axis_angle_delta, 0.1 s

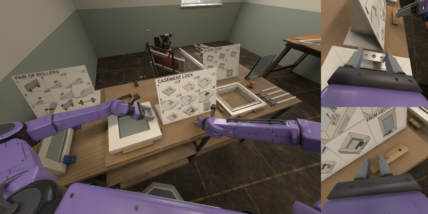R 546 -191 932, 71 2 -71, 3 -100 0, 28. L 517 127 970, 37 -72 -58, -89 -46 0, 64. Base. Head 8 49. Camera 127 11 1496, 65 9 -76, 14 -99 0

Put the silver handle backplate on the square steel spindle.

right position: 0.0 0.0 0.0
left position: 0.0 0.1 -1.2; rotation: 0.00 0.14 0.99 0.1; gripper: 5.4
head: 0.2 0.0
